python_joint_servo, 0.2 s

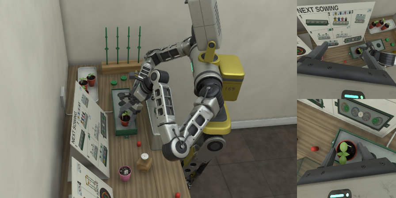R joints 56 18 -79 102 -138 73 36, 430 50 68, 33 33 -89, 71 -71 0, 68. L joints 66 57 -36 137 -108 98 48, 410 196 336, 61 -18 -77, -29 -96 0, 110. Torso joints 440. Base. Camera 358 1216 1231, -3 -76 -65, -100 -1 5
right.servo_j([0.978, 0.320, -1.385, 1.786, -2.403, 1.270, 0.628])
right.gripper.move(0.068)
left.servo_j([1.150, 0.998, -0.628, 2.384, -1.889, 1.717, 0.846])
left.gripper.move(0.110)
torso.move(0.440)
base.move(0.000, 0.000, 0.000)

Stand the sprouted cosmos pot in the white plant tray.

right.servo_j([0.977, 0.321, -1.385, 1.786, -2.404, 1.268, 0.627])
right.gripper.move(0.028)
